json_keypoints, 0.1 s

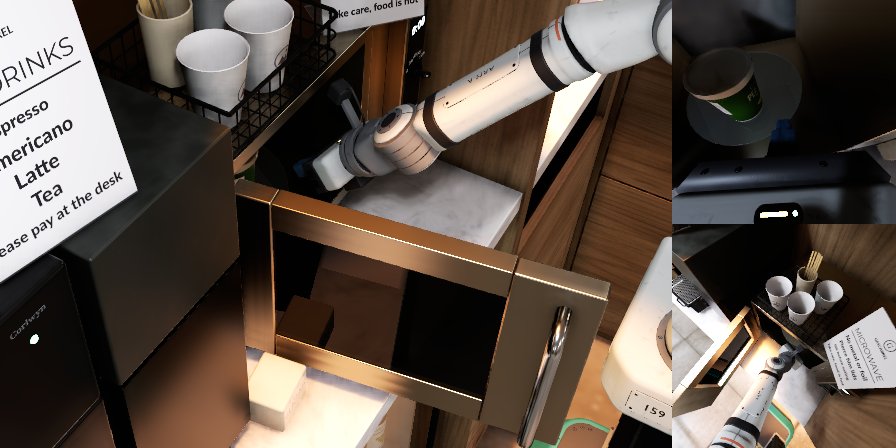R 181 -608 54, -10 -75 -65, -99 14 -1, 0. Camera 1038 -76 970, -61 -34 -71, -51 86 3
{"arm": {"points": [193.0, -517.7, 133.0, 191.0, -609.0, 54.5, 171.2, -606.2, 54.4]}}

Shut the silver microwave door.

{"arm": {"points": [205.5, -468.3, 161.3, 203.0, -557.6, 80.6, 183.2, -554.6, 80.4]}}
